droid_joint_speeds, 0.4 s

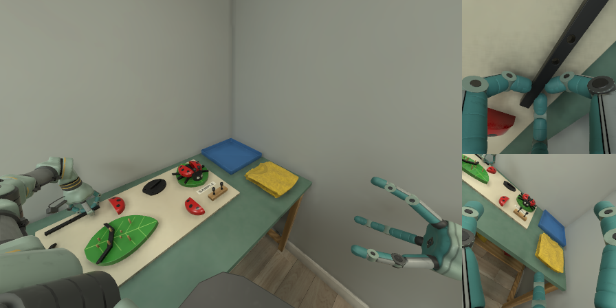R joints 33 53 -18 126 -81 57 -149, 426 -118 293, 23 97 -12, 96 -20 18, 142, tips 0 -82 147, 71 41 147, -71 41 147. L joints 126 94 -147 48 -102 86 64, 208 798 11, 0 0 -100, -73 69 0, 16, tips 0 16 132, 16 -9 132, -12 -5 132. Torso joints 269. Base. Camera 103 43 586, 75 40 -53, 47 -88 0

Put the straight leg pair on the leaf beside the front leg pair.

[0.01, 0.00, 0.00, 0.00, 0.00, 0.00, 0.01, 0.00, 0.000, 0.000, 0.000, 0.000, 0.000, 0.000, 0.000, 0.000, 0.000, -0.53, 0.23, 1.04, 0.47, -0.64, 0.40, -0.14, 0.99, 0.000, 0.000, 0.000, 0.000, 0.000, 0.000, 0.000, 0.000, 0.000, -0.004, 0.000, 0.000, 0.000]
